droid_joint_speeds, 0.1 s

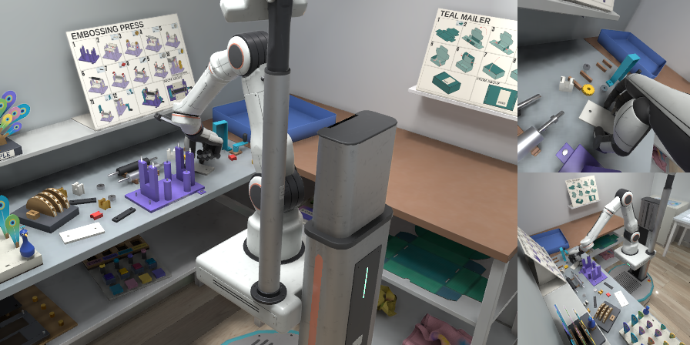R joints 8 12 122 -69 42 103, 582 -174 11, 14 4 -99, 28 -96 0, 34, tips 21 28 163, 22 105 165, 9 62 106, -14 57 94, -31 56 85. Torso joints 401. Base. Camera -752 971 889, 60 -66 -46, -73 -68 2

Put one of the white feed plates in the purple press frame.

[0.01, 0.03, 0.00, -0.03, -0.04, 0.01, 0.77, 0.014, 0.023, -0.054, 0.017, -0.025, -0.049, 0.000, 0.010, -0.001, 0.011, 0.000, 0.000, 0.000, 0.000, 0.000, 0.000, 0.000, 0.000, 0.00]
